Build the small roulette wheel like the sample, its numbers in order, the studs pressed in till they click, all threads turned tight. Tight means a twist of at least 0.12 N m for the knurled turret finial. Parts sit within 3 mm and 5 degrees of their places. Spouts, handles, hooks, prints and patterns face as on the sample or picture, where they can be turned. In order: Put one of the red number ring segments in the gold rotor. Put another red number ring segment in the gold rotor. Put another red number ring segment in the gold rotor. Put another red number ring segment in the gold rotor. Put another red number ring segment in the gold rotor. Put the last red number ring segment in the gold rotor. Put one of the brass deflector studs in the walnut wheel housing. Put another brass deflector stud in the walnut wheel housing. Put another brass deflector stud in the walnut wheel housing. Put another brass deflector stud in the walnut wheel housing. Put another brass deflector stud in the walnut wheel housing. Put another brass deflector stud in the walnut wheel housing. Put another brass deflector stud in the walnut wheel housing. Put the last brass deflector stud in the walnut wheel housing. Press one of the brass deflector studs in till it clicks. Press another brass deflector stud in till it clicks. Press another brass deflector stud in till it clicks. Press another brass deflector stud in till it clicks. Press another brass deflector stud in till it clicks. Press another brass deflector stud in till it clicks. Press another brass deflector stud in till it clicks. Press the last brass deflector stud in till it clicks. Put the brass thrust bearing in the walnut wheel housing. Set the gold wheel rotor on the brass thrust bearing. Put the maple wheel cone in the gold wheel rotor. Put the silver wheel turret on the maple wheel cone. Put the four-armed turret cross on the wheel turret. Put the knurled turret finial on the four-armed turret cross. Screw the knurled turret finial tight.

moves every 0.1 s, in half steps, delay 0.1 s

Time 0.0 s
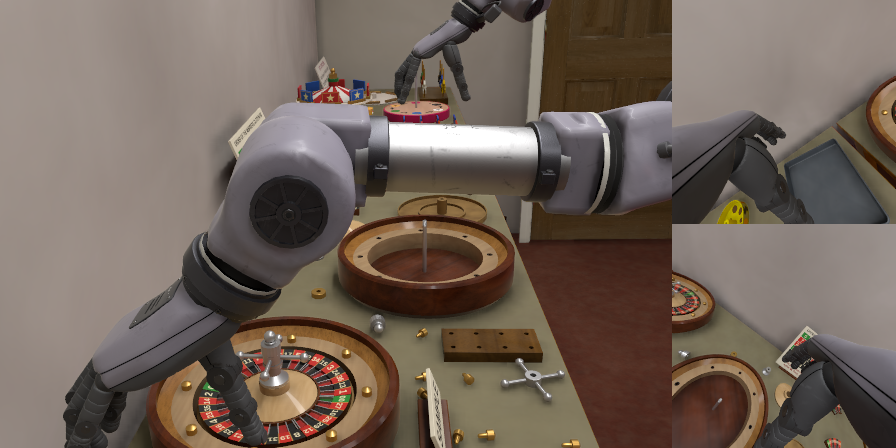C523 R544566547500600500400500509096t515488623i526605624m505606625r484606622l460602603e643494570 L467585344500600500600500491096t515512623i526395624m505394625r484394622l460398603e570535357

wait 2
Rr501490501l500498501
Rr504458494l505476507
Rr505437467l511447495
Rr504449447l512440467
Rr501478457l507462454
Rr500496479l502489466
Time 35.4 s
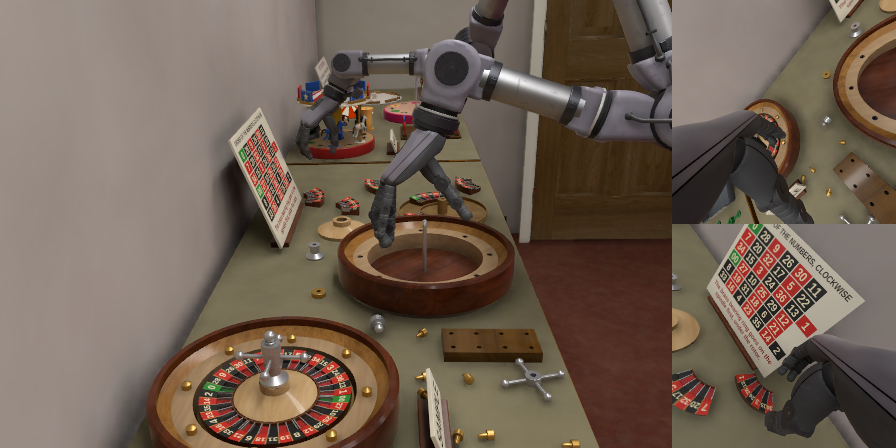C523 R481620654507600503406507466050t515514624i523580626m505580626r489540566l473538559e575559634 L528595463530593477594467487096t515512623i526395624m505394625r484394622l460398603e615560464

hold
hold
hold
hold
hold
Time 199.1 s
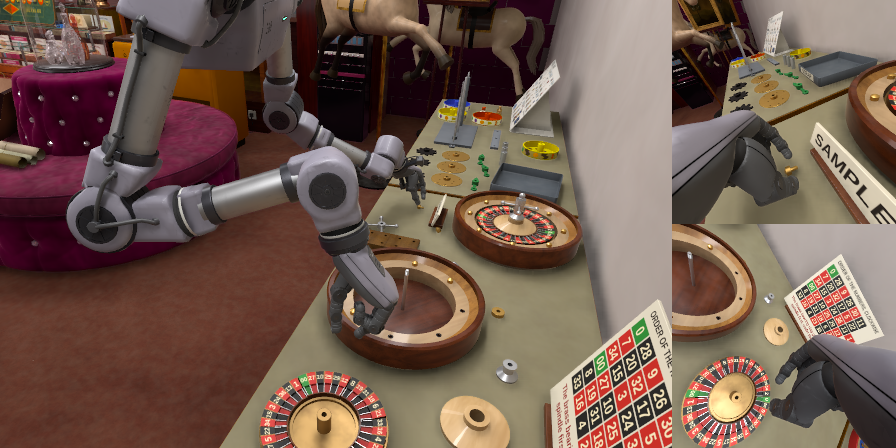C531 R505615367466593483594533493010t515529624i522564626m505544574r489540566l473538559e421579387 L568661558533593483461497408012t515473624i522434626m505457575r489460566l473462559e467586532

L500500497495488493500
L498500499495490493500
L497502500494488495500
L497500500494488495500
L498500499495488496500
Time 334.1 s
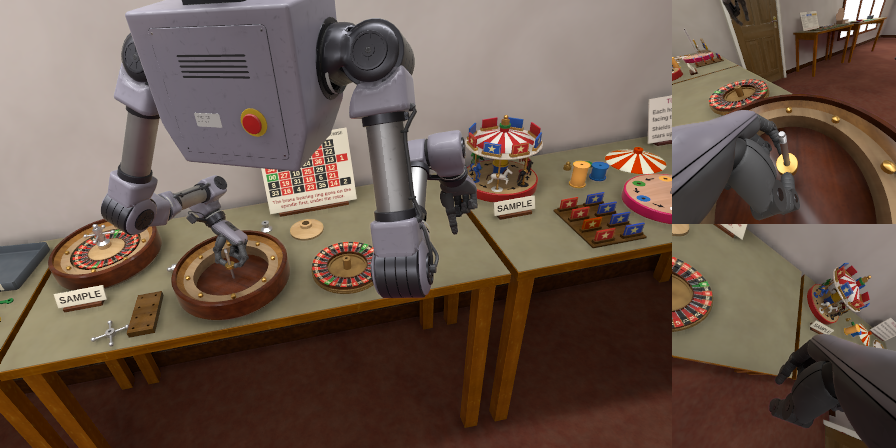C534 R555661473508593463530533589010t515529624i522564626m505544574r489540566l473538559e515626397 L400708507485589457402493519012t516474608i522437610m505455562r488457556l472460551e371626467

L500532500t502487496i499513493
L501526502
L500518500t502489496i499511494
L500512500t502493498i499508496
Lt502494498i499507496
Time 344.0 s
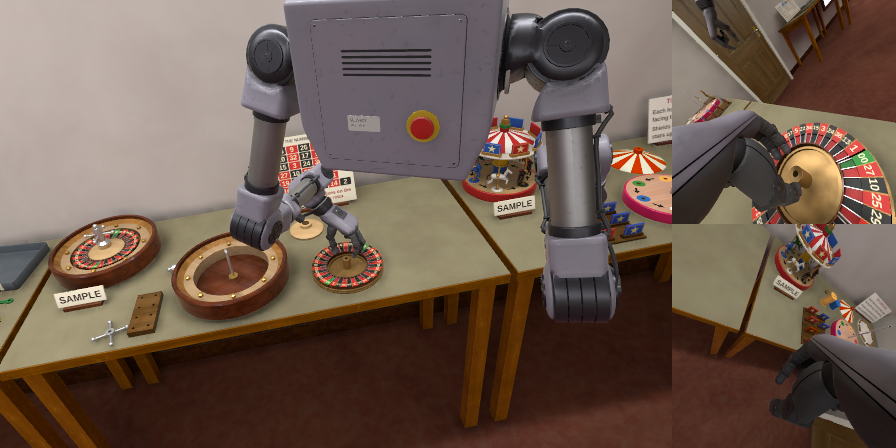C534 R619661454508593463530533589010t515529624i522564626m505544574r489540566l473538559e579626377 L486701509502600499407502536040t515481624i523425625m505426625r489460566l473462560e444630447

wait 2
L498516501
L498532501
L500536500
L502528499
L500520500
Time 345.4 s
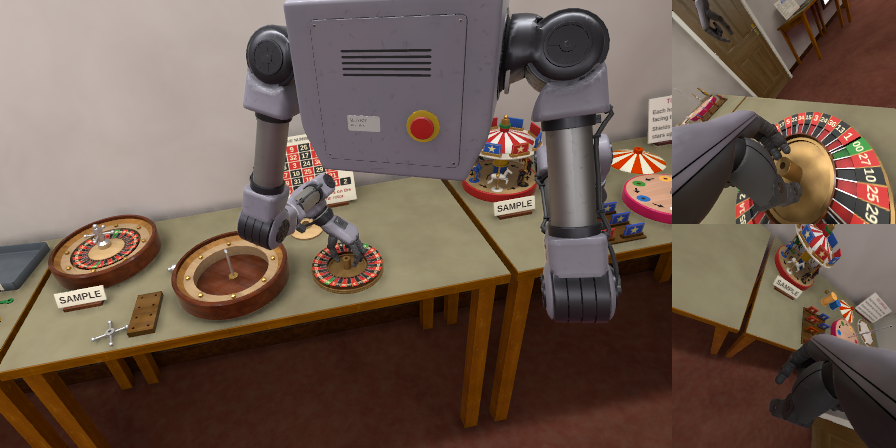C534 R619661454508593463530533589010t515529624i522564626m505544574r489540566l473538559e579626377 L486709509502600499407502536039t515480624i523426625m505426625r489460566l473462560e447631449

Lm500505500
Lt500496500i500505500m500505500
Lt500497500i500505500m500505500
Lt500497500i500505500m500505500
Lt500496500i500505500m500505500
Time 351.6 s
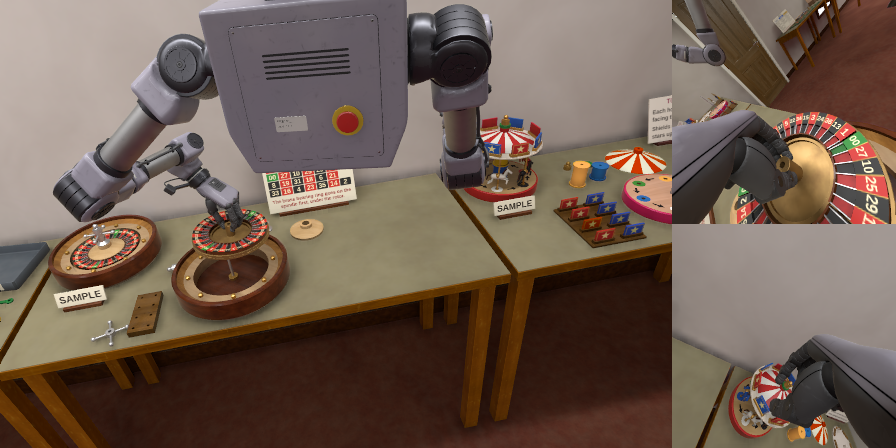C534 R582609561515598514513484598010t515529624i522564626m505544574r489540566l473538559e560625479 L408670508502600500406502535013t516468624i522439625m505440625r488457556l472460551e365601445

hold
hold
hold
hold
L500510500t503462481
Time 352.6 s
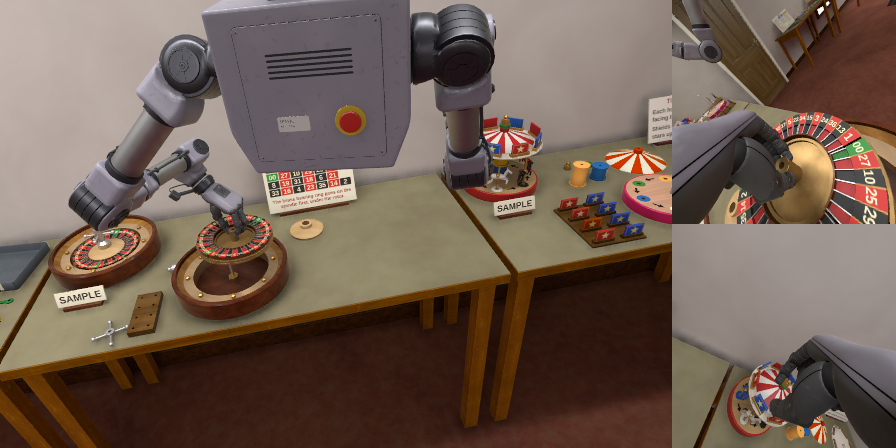C534 R583609561515598514513484598010t515529624i522564626m505544574r489540566l473538559e560625479 L408675508502600500406502535013t513468623i522439625m505439625r488457556l472460551e371607444

Lt507462480
hold
hold
hold
hold
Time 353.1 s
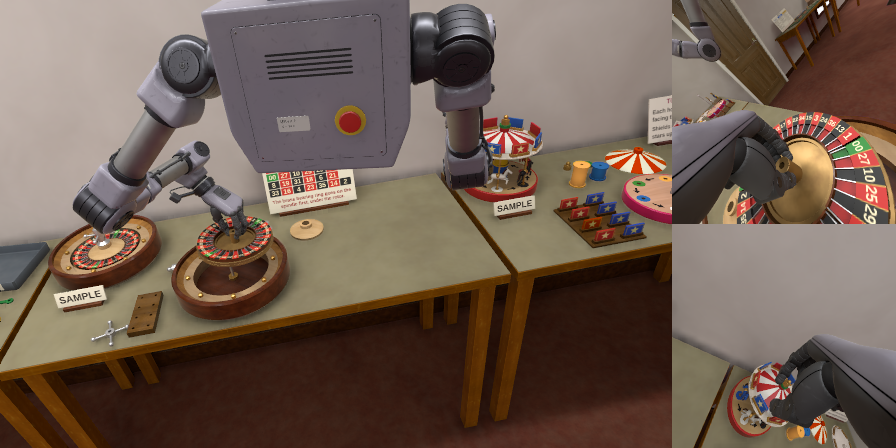C534 R583609561515598514513484598010t515529624i522564626m505544574r489540566l473538559e560625479 L408676508502600500406502535013t514468624i522439625m505439625r488457556l472460551e371608444

L493500498
L484500497501500497500
L479500495
L479498495501498497500
L482500496
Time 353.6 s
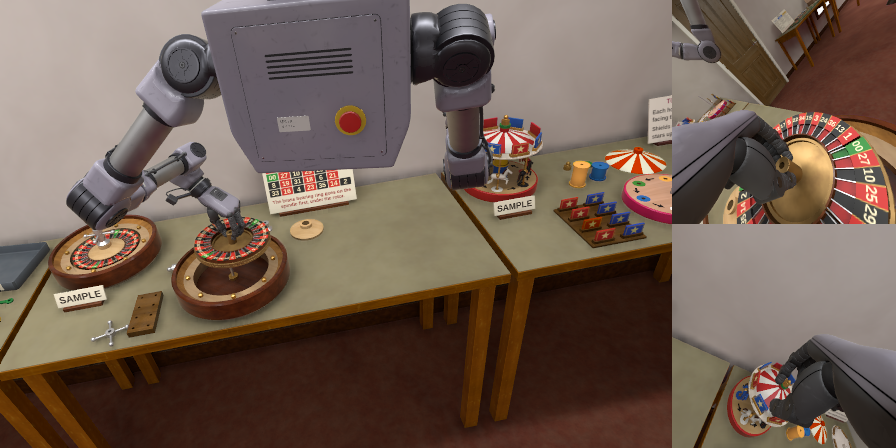C534 R583609561515598514513484598010t515529624i522564626m505544574r489540566l473538559e561625479 L405676507503600500406503535013t514468624i522439625m505439625r488457556l472460551e367604444

L482500496501498497500
L482500498
L482500498501500497500
L486502497
L490506495t507462480m500522487
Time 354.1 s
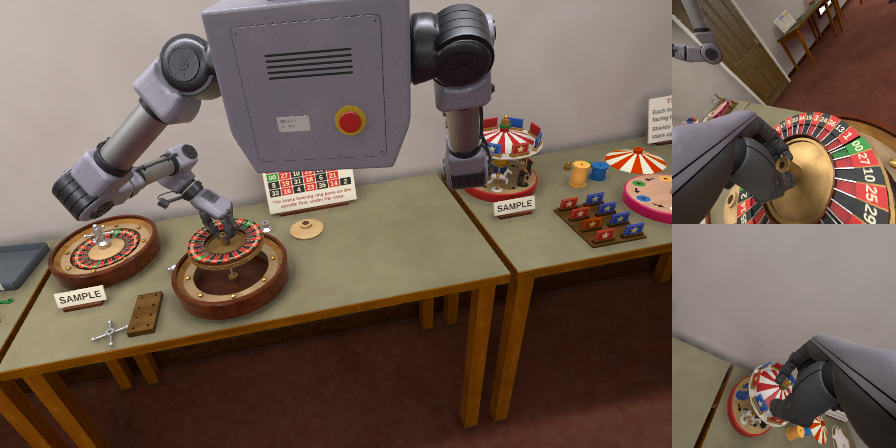C534 R583609561515598514513484598010t515529624i522564626m505544574r489540566l473538559e561625479 L401677506505600501406505534013t514468624i522439625m505439625r488457556l472460551e364599444

L495508498
L498508501
L500506500
L500506500
L498506501
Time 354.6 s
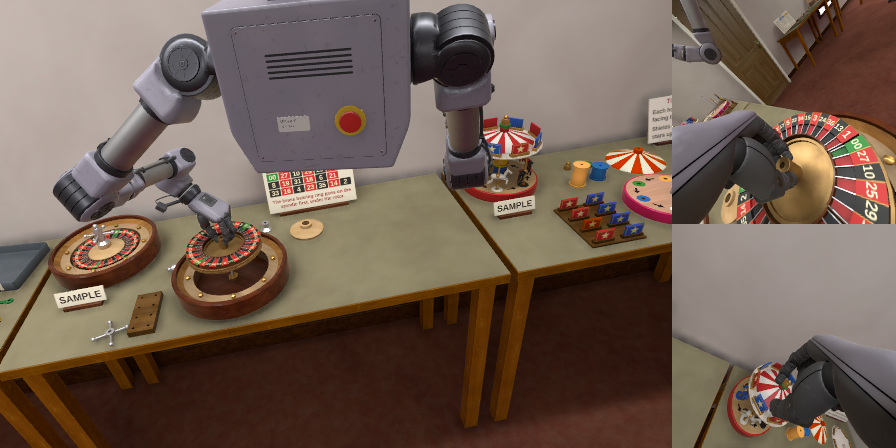C534 R583609561515598514513484598010t515529624i522564626m505544574r489540566l473538559e561625479 L400679506506600501406505534013t515468624i522439625m505440625r488457556l472460551e365601444

L499506503
L501504502
hold
hold
hold
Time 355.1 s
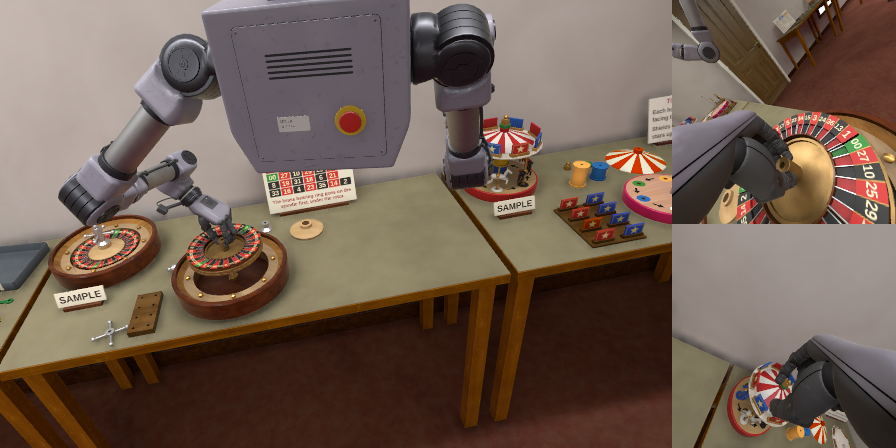C534 R583609561515598514513484598010t515529624i522564626m505544574r489540566l473538559e560625479 L400681506506600501406505534013t515468624i522439625m505440625r488457556l472460551e366602444

L498516501
L498534501
L500544500
L502548499t505461479m500520489
L500544500
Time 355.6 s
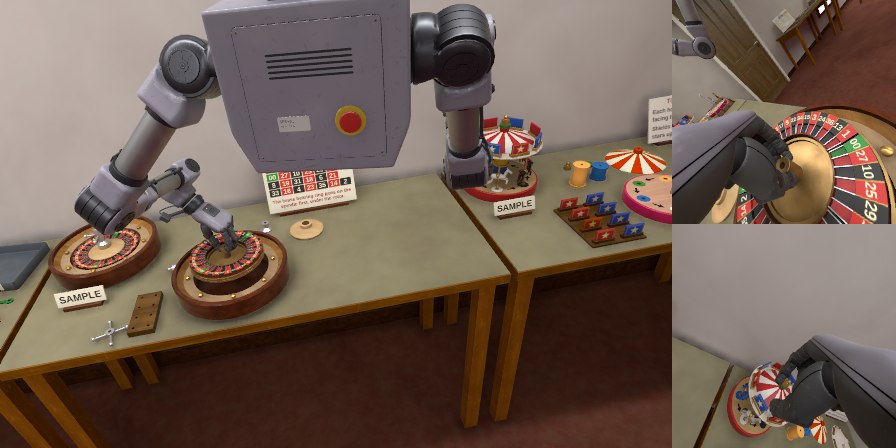C534 R583609561515598514513484598010t515529624i522564626m505544574r489540566l473538559e560625479 L400690506506600501406505534013t515468624i522439625m505440625r488457556l472460551e374611444

L500542500
L500542500
L500540500
L500534500
L500524500
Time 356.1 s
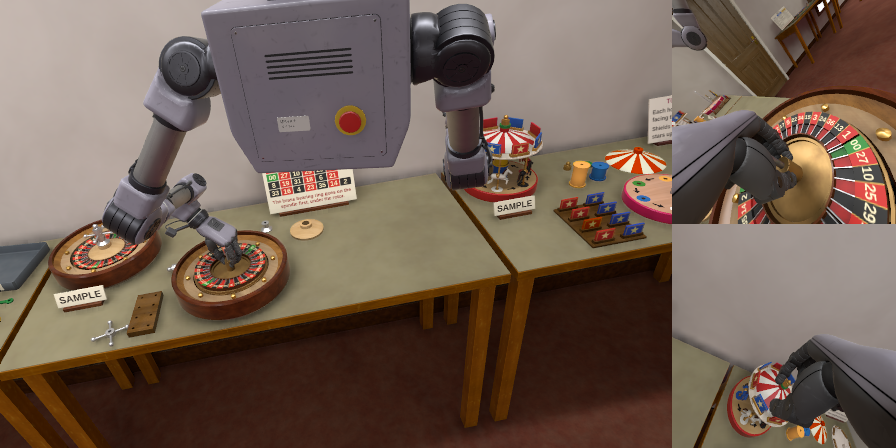C534 R583609561515598514513484598010t515529624i522564626m505544574r489540566l473538559e560625479 L400701506506600501406505534013t514468623i522439625m505440625r488457556l472460551e383618446

L498518501
L498512501
hold
hold
hold
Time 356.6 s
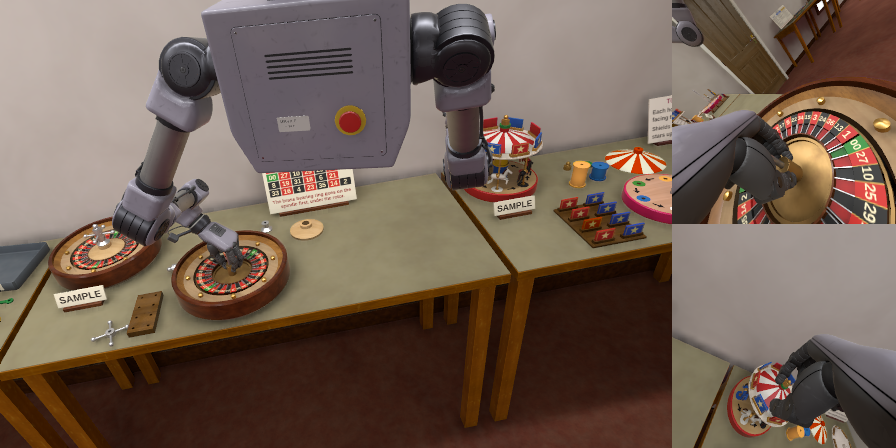C534 R583609561515598514513484598010t515529624i522564626m505544574r489540566l473538559e560625479 L400704506506600501406505534013t514468623i522439625m505440625r488457556l472460551e385620447

L500498500500502500500
L500498500500504500500
L500500500500504500500
L500500500500504500500
hold
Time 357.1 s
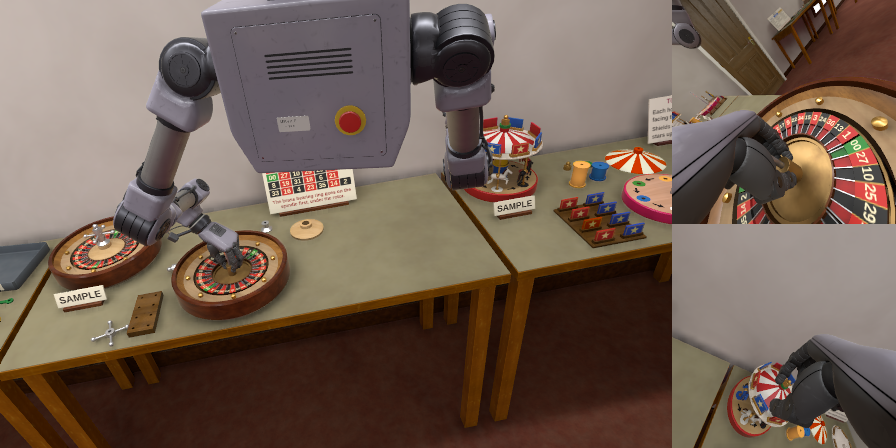C534 R583609561515598514513484598010t515529624i522564626m505544574r489540566l473538559e561625479 L400704506506600501407505537013t515468623i522439625m505440625r488457556l472460551e385620447

hold
L500500500t505470487i499517494m500516492
Lt501489497i500506498m500506498
Lt500501500i500500499m500499500
Li500499500
hold
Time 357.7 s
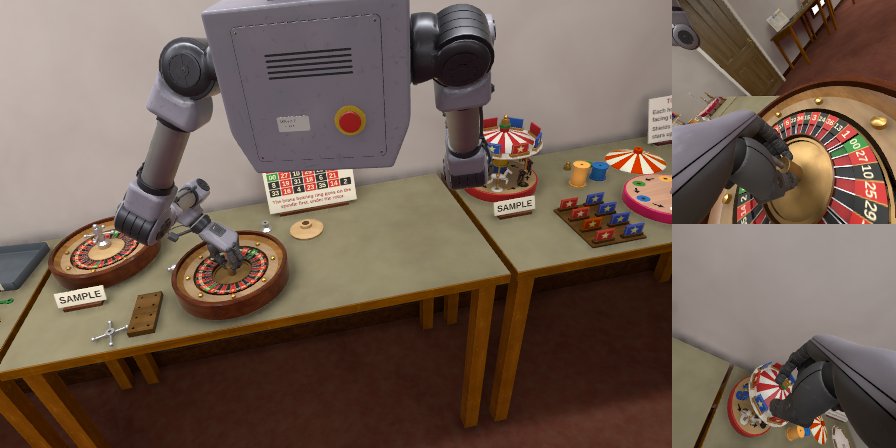C534 R583609561515598514513484598010t515529624i522564626m505544574r489540566l473538559e560625479 L400704506506600501407505537017t515470624i522437625m505438626r488457556l472460551e385620447

Lt500500499i500499500m500499500
Lt500502500i500498500m500497500
Lt500506500i501494500m500493500r500501503l500501502
Lt500509500i501489499m500488499r500501505l500501504
Lt500508501i501492500m500491500r500501505l500501504
Lm500496500r500501505l500501505
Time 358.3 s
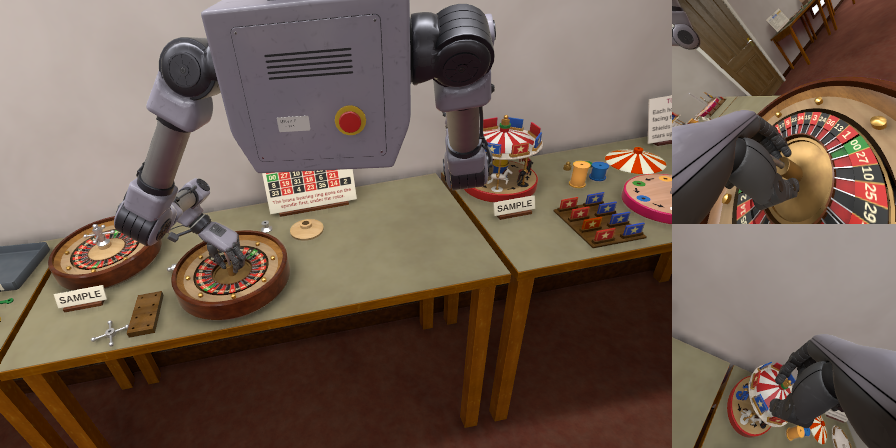C534 R583609561515598514513484598010t515529624i522564626m505544574r489540566l473538559e561625479 L400704506506600501407505537036t515478624i523427625m505427625r488458560l473461555e385620447

Lr500501505l500501504
Lr500501504l500501503
Lt500499500l500501502
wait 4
L502500499
hold
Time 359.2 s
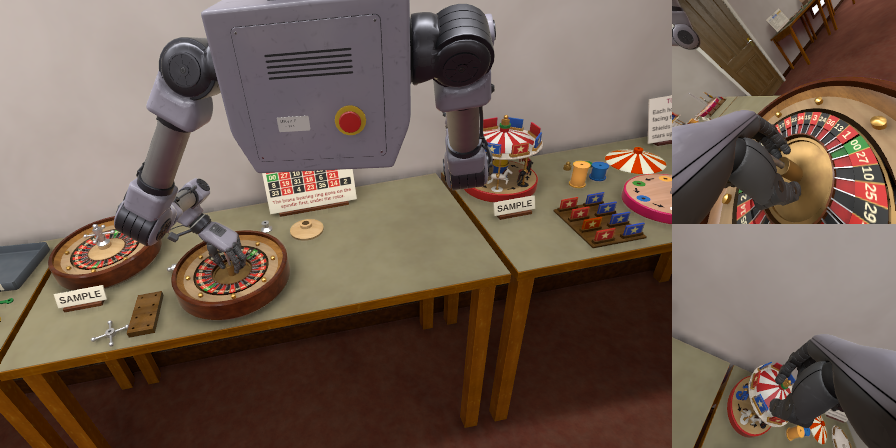C534 R583609561515598514513484598010t515529624i522564626m505544574r489540566l473538559e561625479 L400704506506600501407505537038t515480625i523426626m505427625r489460566l473462559e386620447

hold
hold
L500480500t500503500i500497500m500497500
L498454501t500507500i501494500m500493500
L496426501t500508500i501493500m500492500
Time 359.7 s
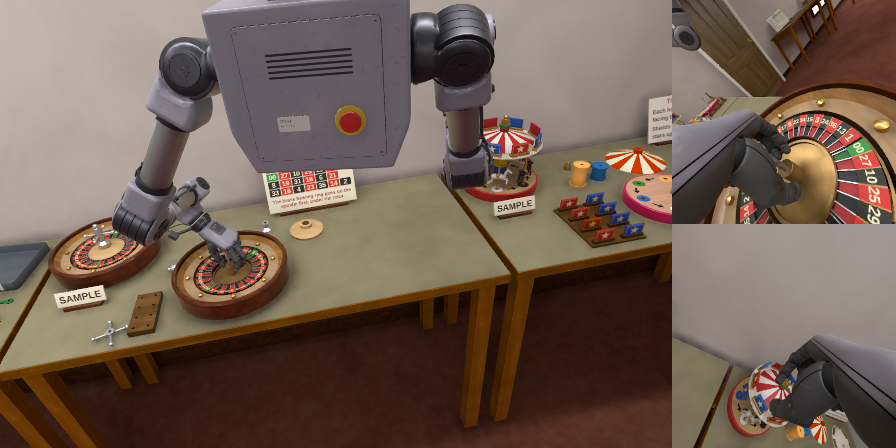C534 R583609561515598514513484598010t515529624i522564626m505544574r489540566l473538559e561625479 L400700506505600501407505537043t515482625i523423626m505424625r489460566l473462559e382618446

L502410506m500495500
L524426525500494500500
L546454549498488501500
L566482569497486499500
L572500580500486500500
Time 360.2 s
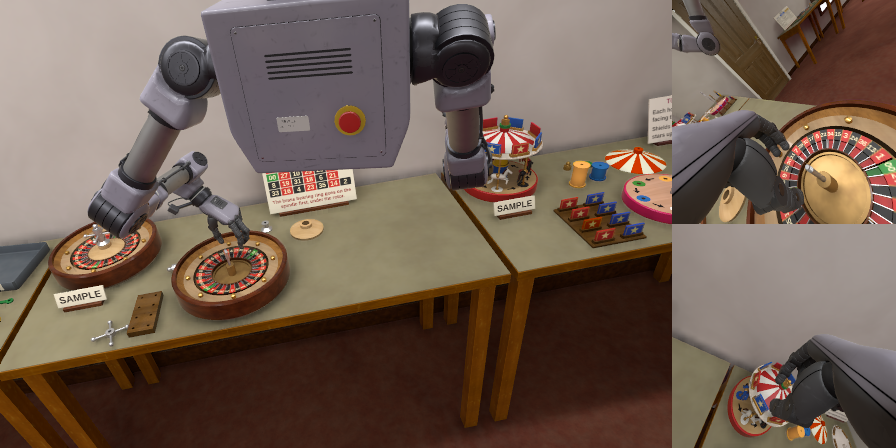C534 R583609561515598514513484598010t515529624i522564626m505544574r489540566l473538559e560625479 L408684515505600501405504531054t515488625i524419626m505419625r489460566l473462559e379616448

L576508585500486500500
L576510585498486501500
L576512585499486503500
L575514581501486502500
L575516581501486502500
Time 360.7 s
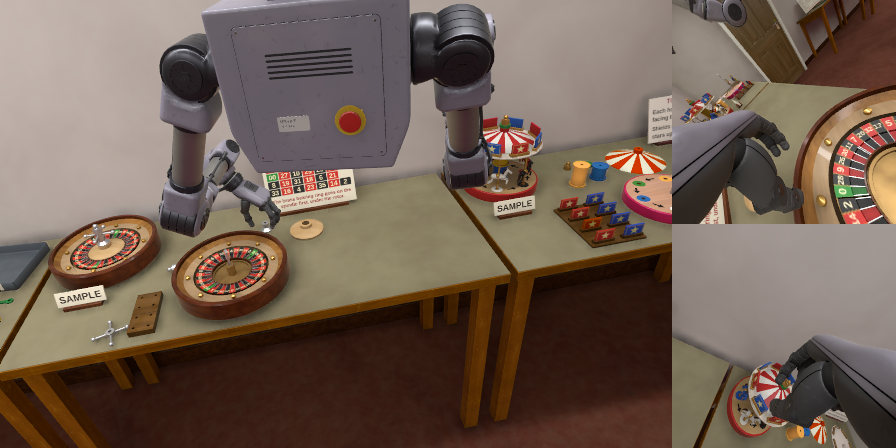C534 R583609561515598514513484598010t515529624i522564626m505544574r489540566l473538559e560625479 L428687537504600500402504518054t515488625i524419626m505419625r489460566l473462559e406629466

L575516581501486502500
L573518582501486502500
L570522578501488502500
L566530574501488502500
L554536559501488502500
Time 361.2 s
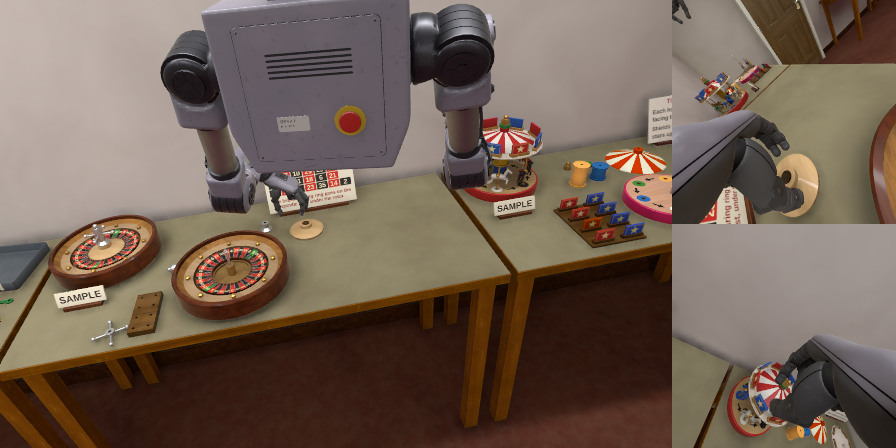C534 R583609561515598514513484598010t515529624i522564626m505544574r489540566l473538559e560625479 L447693558503600500400503506054t515488625i524419626m505419625r489460566l473462559e427628486

L535538536501490502500
L518536519
L505526507
L501518502
hold
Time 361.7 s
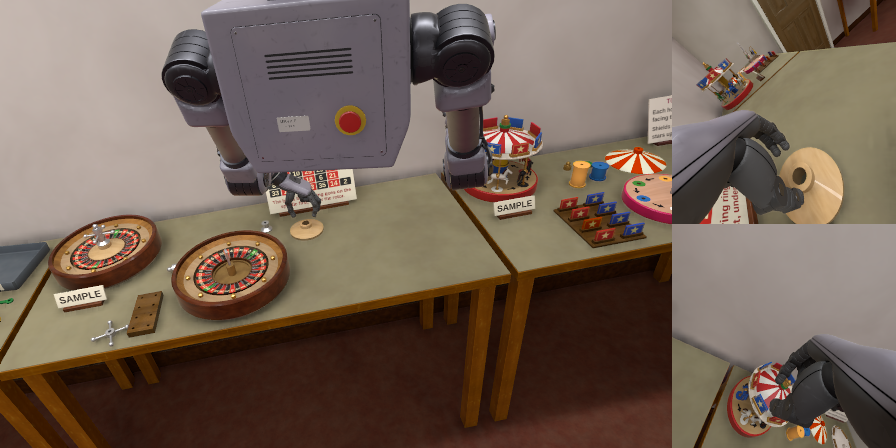C534 R583609561515598514513484598010t515529624i522564626m505544574r489540566l473538559e560625479 L452701564502600500400502502054t515488625i524419626m505419625r489460566l473462559e432624493

hold
L500500500
hold
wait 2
L499516498500498500500
L499532498
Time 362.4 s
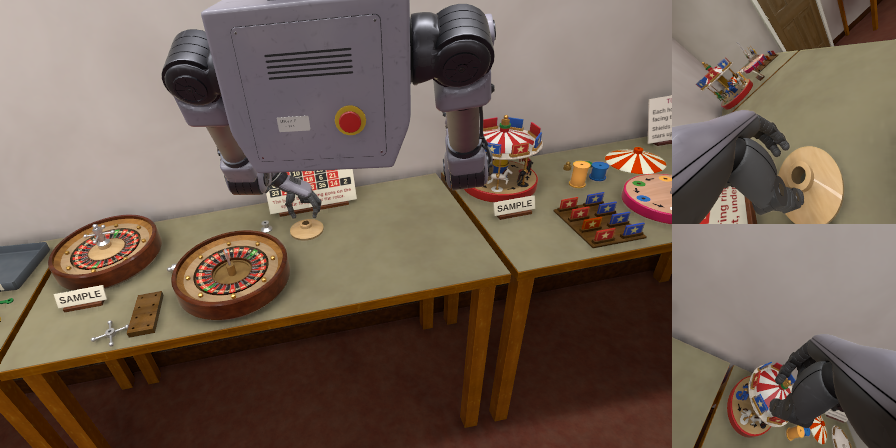C534 R583609561515598514513484598010t515529624i522564626m505544574r489540566l473538559e561625479 L452702564502600500400502502054t515488625i524419626m505419625r489460566l473462559e432624494

L499536498
L500528500
L500520500501500502500
L500516500
hold
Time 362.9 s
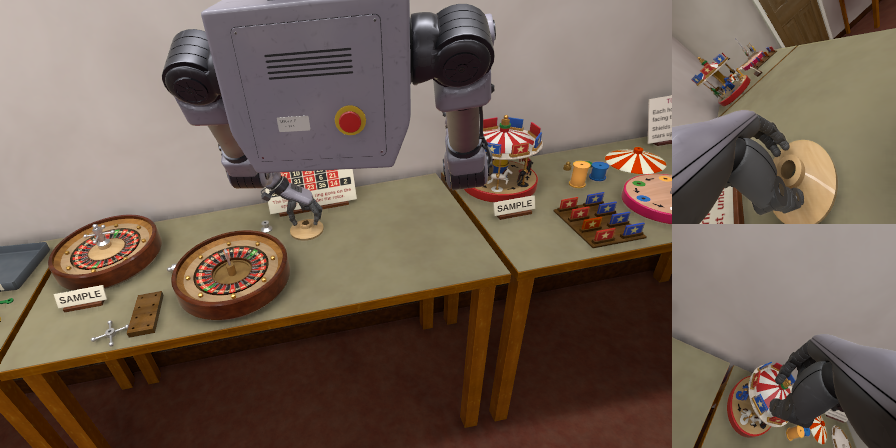C534 R583609561515598514513484598010t515529624i522564626m505544574r489540566l473538559e560625479 L452709563502600500400502501054t515488625i524419626m505419625r489460566l473462559e433622498

hold
L499500498
hold
Lt500497500i500502500m500502500
Lt500493500i500505500m500505500
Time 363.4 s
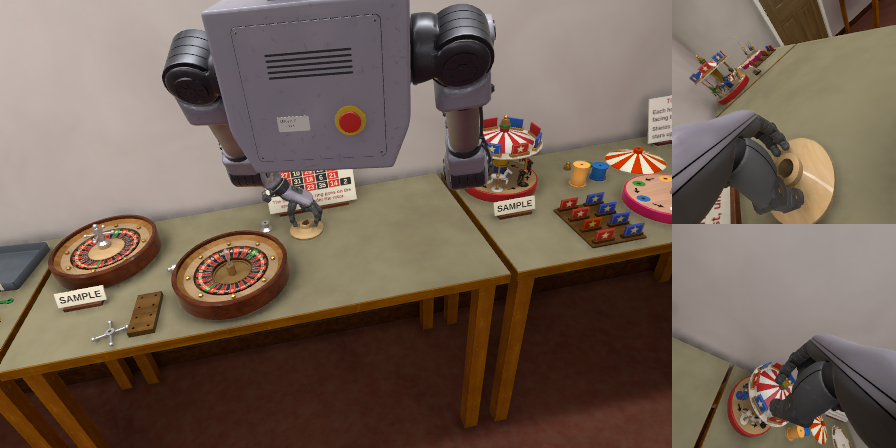C534 R583609561515598514513484598010t515529624i522564626m505544574r489540566l473538559e560625479 L452710563501600500400501501054t515488625i524419626m505419625r489460566l473462559e433622498

Lm500505500
Lt500495500i500505500m500505500
Lt500496500i500505500m500505500
Lt500496500i499505500m500505500
Lt500496500i499506500m500505500
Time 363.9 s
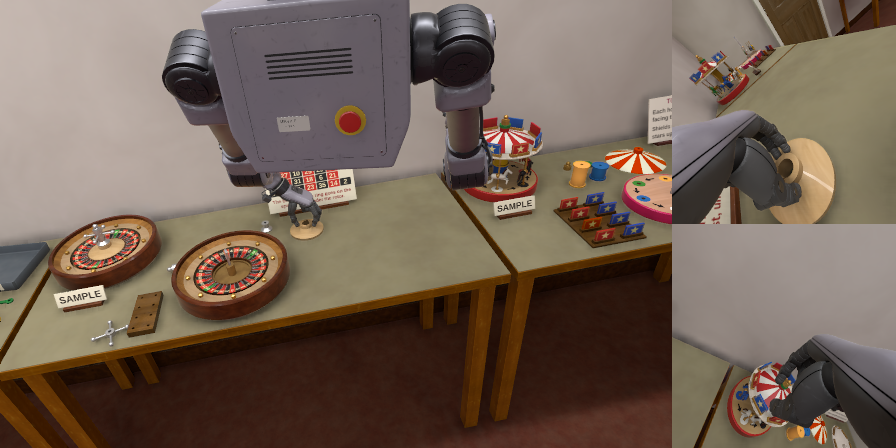C534 R583609561515598514513484598010t515529624i522564626m505544574r489540566l473538559e561625479 L452710563501600500400501501039t515480625i523426626m505426625r489460566l473462559e433622498

Lt500499500i500501500m500501500
Lt501491498i500504499m500504498r500500499l500500499
Lt502483496i499507498m500507497r500500497l500500497
Lt502477494i499511497m500510496
Lm500510497r500500497
Li499511498m500511497r500500497l500500498
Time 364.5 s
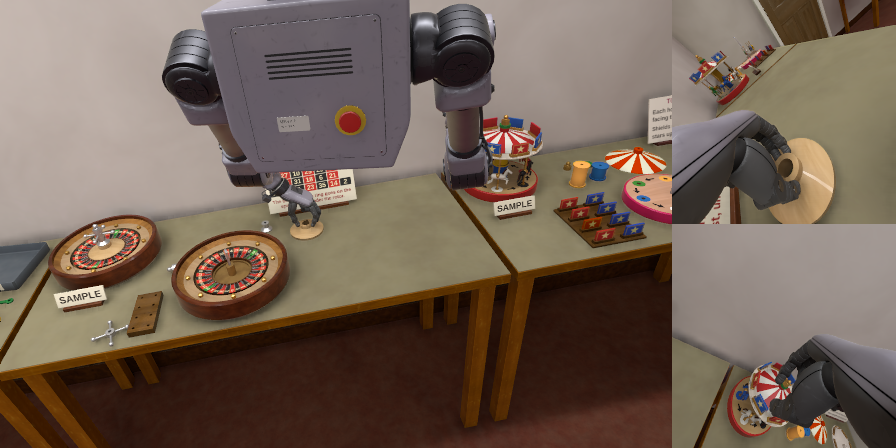C534 R583609561515598514513484598010t515529624i522564626m505544574r489540566l473538559e561625479 L452710563501600500400501501035t515478624i523429625m505428625r489459563l473462557e433622498

Ll500500498
Lr500500497l500500498
L500496500l500499498
L501480502r500499497l500499498
L500458500
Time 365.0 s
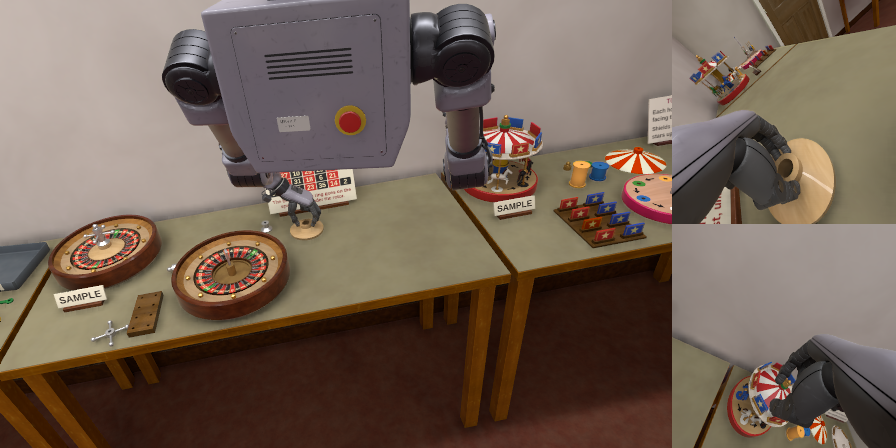C534 R583609561515598514513484598010t515529624i522564626m505544574r489540566l473538559e561625479 L452708563501600500400501501034t515478624i523429625m505428625r488459558l473462553e433622497

L500432500r500499498l500499498
L496412495
L487402488500504500500
L476406475499506498500r500499499l500499499
L461418459499510498500
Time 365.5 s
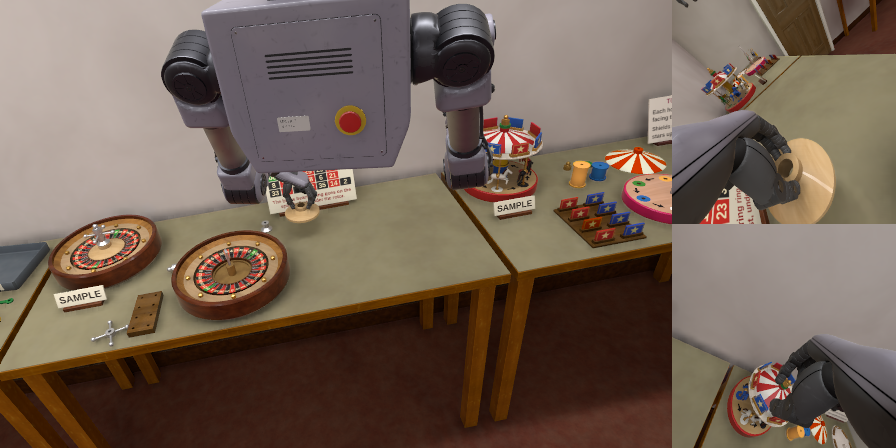C534 R583609561515598514513484598010t515529624i522564626m505544574r489540566l473538559e561625479 L449686561501600501400501503034t515478624i523429625m505428625r488458556l472461551e429628485

L447432443498512501500
L439450433498512501500
L435462428497512499500
L431472423497512499500
L431478423499512498500
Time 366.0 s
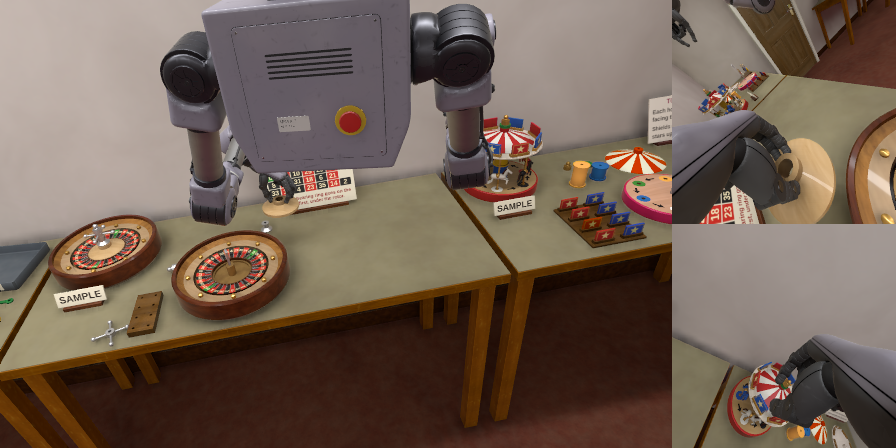C534 R583609561515598514513484598010t515529624i522564626m505544574r489540566l473538559e561625479 L433673543501600500401501514034t515478624i523429625m505428625r488457556l472460551e409630470

L429484424499512498500
L429488424497512499500
L428492422497512499500
L428494420500514500500
L428498422500514500500
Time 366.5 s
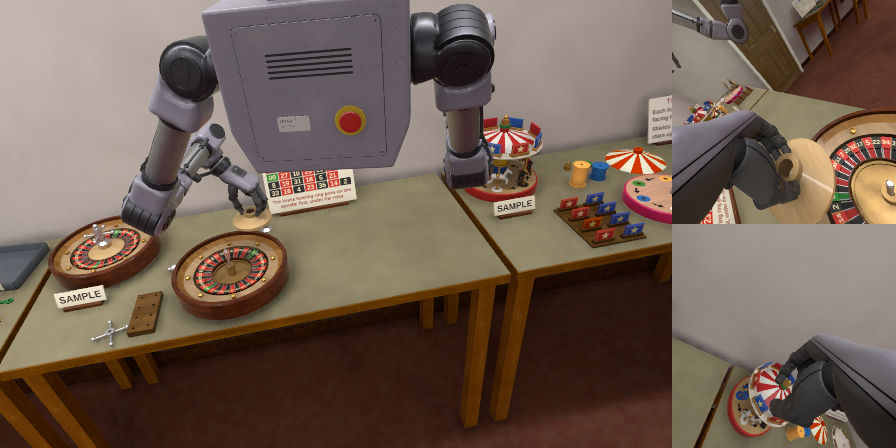C534 R583609561515598514513484598010t515529624i522564626m505544574r489540566l473538559e561625479 L415670522501600500403501525034t515478624i523429625m505428625r488457556l472460551e379616452

L429502424499512498500
L436508432499512498500
L447516445500512500500
L471524468
L488528485498504501500
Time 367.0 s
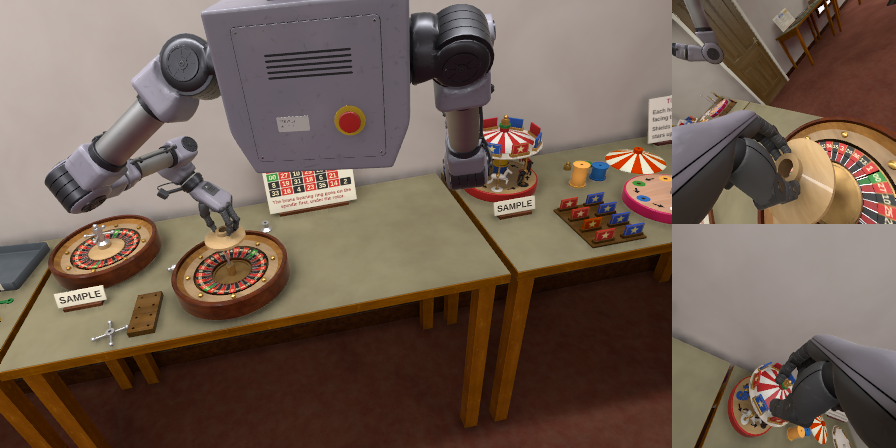C534 R583609561515598514513484598010t515529624i522564626m505544574r489540566l473538559e561625479 L400673506502600500406502535034t515478624i523429625m505428625r488457556l472460551e361596445

L497524497
L500516500
hold
L500502500
hold
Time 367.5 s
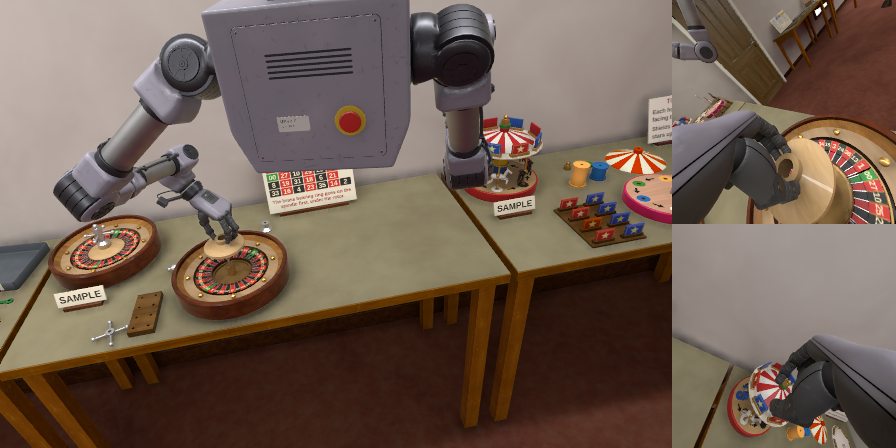C534 R583609561515598514513484598010t515529624i522564626m505544574r489540566l473538559e560625479 L400677505502600499407502536034t515478624i523429625m505428625r488457556l472460551e365601444

hold
hold
L497518503
L495538504
L501548502
L500546500
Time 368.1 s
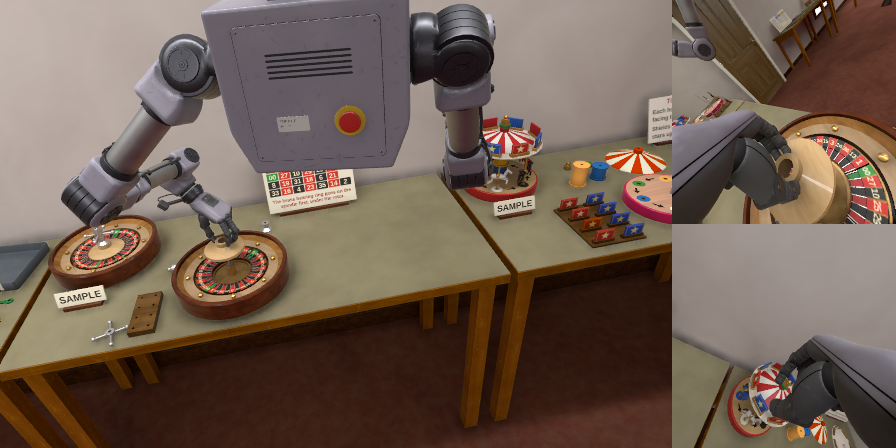C534 R583609561515598514513484598010t515529624i522564626m505544574r489540566l473538559e560625479 L399682506502600499407502535034t515478624i523429625m505428625r488457556l472460551e371607444

L500540500
L500532500
L500524500
L500518500
L500512500
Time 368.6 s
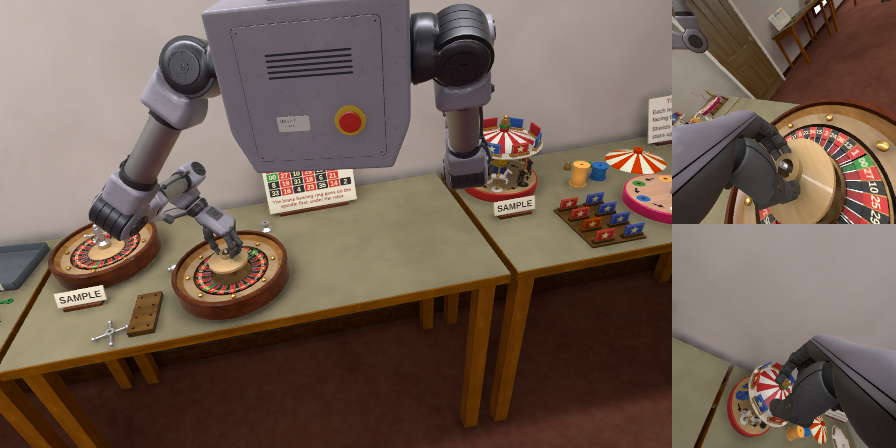C534 R583609561515598514513484598010t515529624i522564626m505544574r489540566l473538559e560625479 L400692506502600499407502536034t515478624i523429625m505428625r488457556l472460551e378614444

L500510500
L500508500
L500508500
L500508500
L500510500
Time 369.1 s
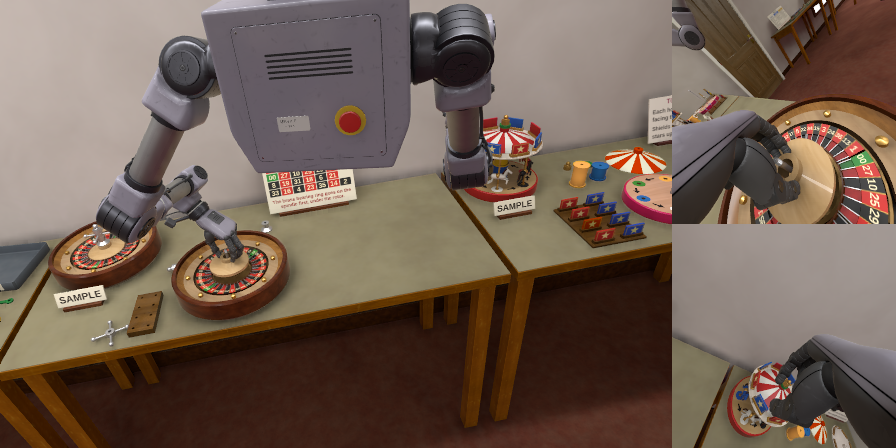C534 R583609561515598514513484598010t515529624i522564626m505544574r489540566l473538559e560625479 L400694506502600499407502536034t514478624i523429625m505428625r488457556l472460551e380616445

hold
hold
hold
L499506498
L499504498
hold
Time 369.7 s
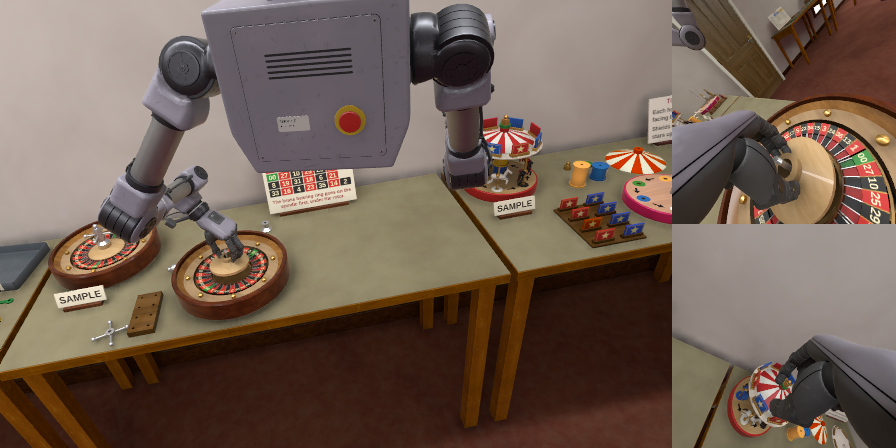C534 R583609561515598514513484598010t515529624i522564626m505544574r489540566l473538559e561625479 L400694506502600499407502536034t514478624i523429625m505428625r488457556l472460551e380616445

hold
L497504499
hold
L497504497
L499504496
L500504496
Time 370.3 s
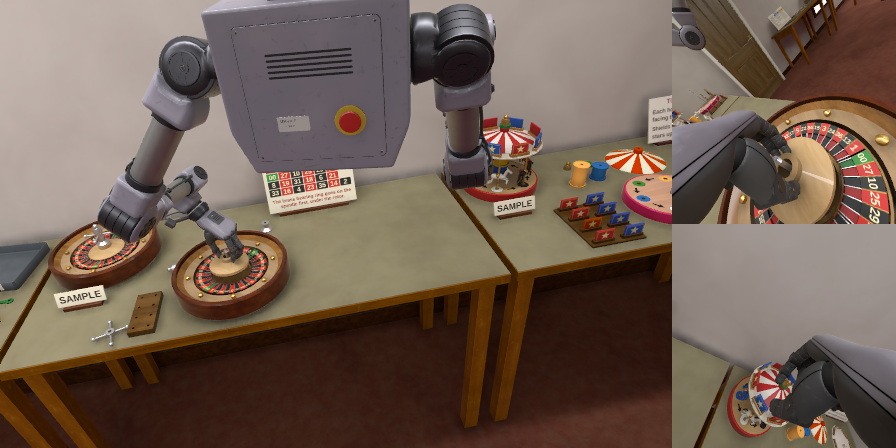C534 R583609561515598514513484598010t515529624i522564626m505544574r489540566l473538559e561625479 L399694506502600499407502536034t514478624i523429625m505428625r488457556l472460551e379616445

hold
L501504497
L504504499
L502504499
L501504502
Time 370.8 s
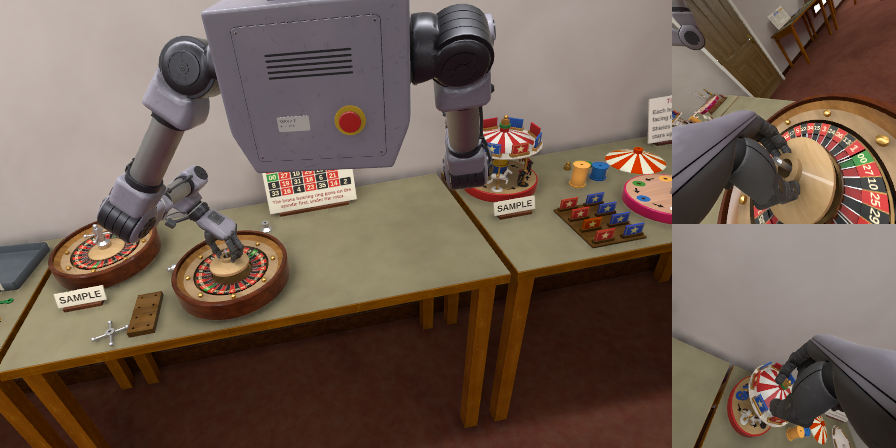C534 R583609561515598514513484598010t515529624i522564626m505544574r489540566l473538559e560625479 L400694506502600499407502536034t514478624i523429625m505428625r488457556l472460551e380616445

hold
L498504501
L496504500
L495504498
L496506495
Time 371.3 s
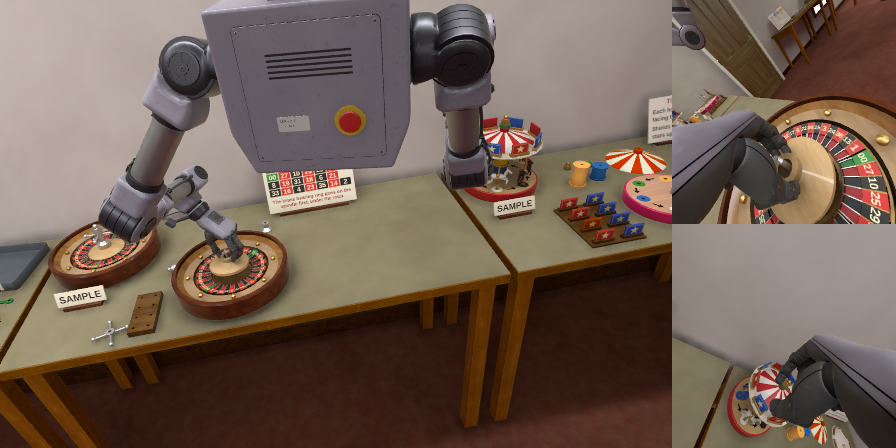C534 R583609561515598514513484598010t515529624i522564626m505544574r489540566l473538559e561625479 L399694506502600499407502536034t514478624i523429625m505428625r488457556l472460551e380616445

L498506494
L500506494
L502506495
hold
L504506499
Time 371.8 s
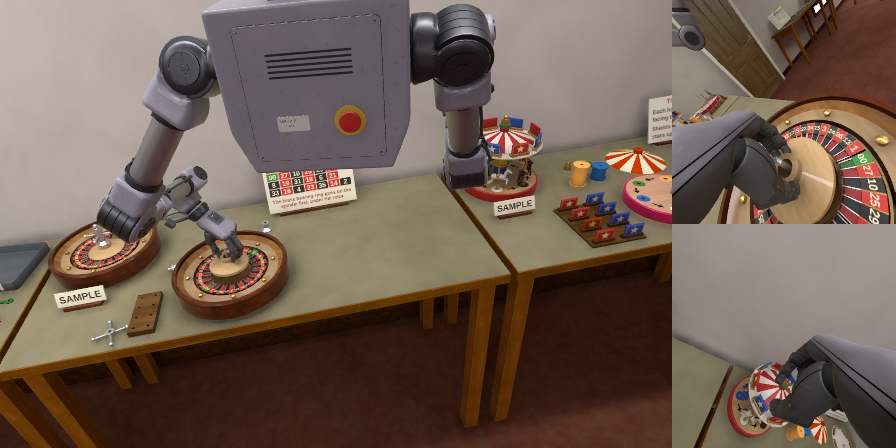C534 R583609561515598514513484598010t515529624i522564626m505544574r489540566l473538559e560625479 L400694506502600499407502536034t514478624i523429625m505428625r488457556l472460551e380616445

hold
L503506501
L500506500
L497508497
hold
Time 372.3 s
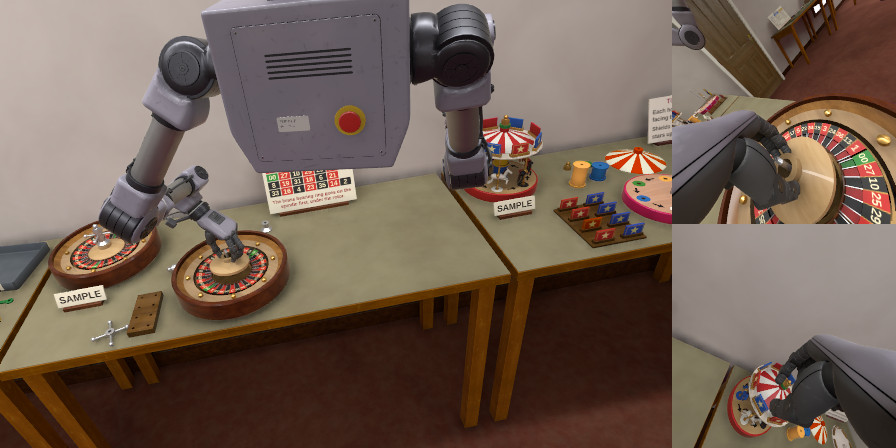C534 R583609561515598514513484598010t515529624i522564626m505544574r489540566l473538559e560625479 L400694506502600499407502536034t514478624i523429625m505428625r488457556l472460551e380616445

hold
hold
L499494498
L499482498
L500472500
